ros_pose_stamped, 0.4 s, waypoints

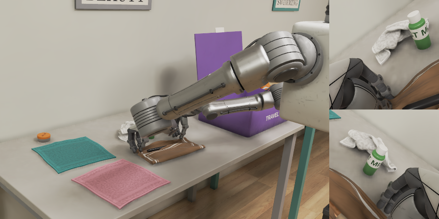R 687 -92 34, 0 5 -100, 100 0 0, 19, tips 16 33 134, 25 68 135, 7 69 135, -11 69 131. L 706 122 15, 1 -5 -100, -100 0 -1, 0, tips 19 -49 132, 28 -59 135, 6 -58 134, -11 -54 131. Base. Camera -357 1099 667, 66 -69 -31, -71 -71 7
right_pose: {position: {x: 0.6869, y: -0.0920, z: 0.0338}, orientation: {x: -0.708, y: -0.706, z: -0.017, w: 0.017}}
right_gripper: {position: 0.0194}
right_thumb: {thumb_x: 0.0156, thumb_y: 0.0328, thumb_z: 0.1340}
right_index: {index_x: 0.0249, index_y: 0.0682, index_z: 0.1353}
right_middle: {middle_x: 0.0066, middle_y: 0.0686, middle_z: 0.1350}
right_ring: {ring_x: -0.0112, ring_y: 0.0690, ring_z: 0.1312}
left_pose: {position: {x: 0.7061, y: 0.1219, z: 0.0154}, orientation: {x: 0.705, y: -0.708, z: 0.021, w: 0.016}}
left_gripper: {position: 0.0000}
left_thumb: {thumb_x: 0.0185, thumb_y: -0.0491, thumb_z: 0.1317}
left_index: {index_x: 0.0276, index_y: -0.0587, index_z: 0.1353}
left_middle: {middle_x: 0.0058, middle_y: -0.0578, middle_z: 0.1342}
left_ring: {ring_x: -0.0110, ring_y: -0.0535, ring_z: 0.1312}
base: {forward: 0.0000, left: 0.0000, turn_left: 0.000}

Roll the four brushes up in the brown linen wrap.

right_pose: {position: {x: 0.6843, y: -0.0915, z: 0.0327}, orientation: {x: -0.708, y: -0.706, z: -0.022, w: 0.015}}
right_gripper: {position: 0.0304}
right_thumb: {thumb_x: 0.0143, thumb_y: 0.0259, thumb_z: 0.1340}
right_index: {index_x: 0.0250, index_y: 0.0750, index_z: 0.1353}
right_middle: {middle_x: 0.0066, middle_y: 0.0752, middle_z: 0.1350}
right_ring: {ring_x: -0.0112, ring_y: 0.0756, ring_z: 0.1312}
left_pose: {position: {x: 0.7055, y: 0.1216, z: 0.0123}, orientation: {x: 0.705, y: -0.708, z: 0.020, w: 0.017}}
left_thumb: {thumb_x: 0.0226, thumb_y: -0.0795, thumb_z: 0.1135}
left_index: {index_x: 0.0204, index_y: -0.0373, index_z: 0.1251}
left_middle: {middle_x: 0.0056, middle_y: -0.0478, middle_z: 0.1293}
left_ring: {ring_x: -0.0110, ring_y: -0.0534, ring_z: 0.1312}
base: {forward: 0.0000, left: 0.0001, turn_left: 0.000}
